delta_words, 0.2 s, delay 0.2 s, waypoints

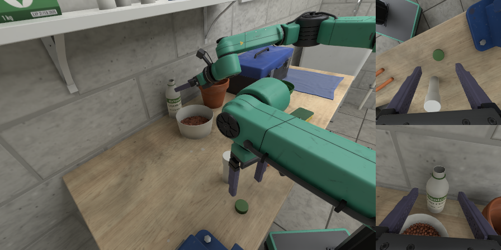R -42 319 695, -70 47 53, 61 1 79, 80. L 110 384 252, 0 100 -1, -90 0 -45, 68. Camera 500, -5 61 79, 100 8 0

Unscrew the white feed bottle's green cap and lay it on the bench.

done
